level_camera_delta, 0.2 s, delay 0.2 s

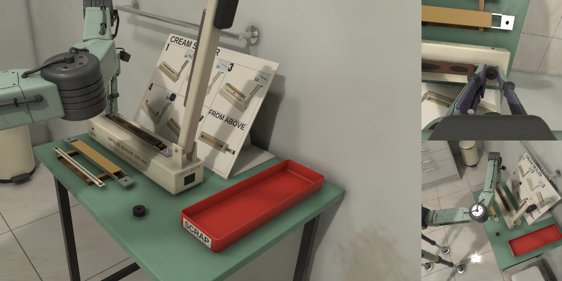R -270 379 954, 0 100 0, -76 0 64, 23. Base. Camera 477, 2 44 90, 100 -5 0

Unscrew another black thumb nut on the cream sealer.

R501500500500432500512 B500500500
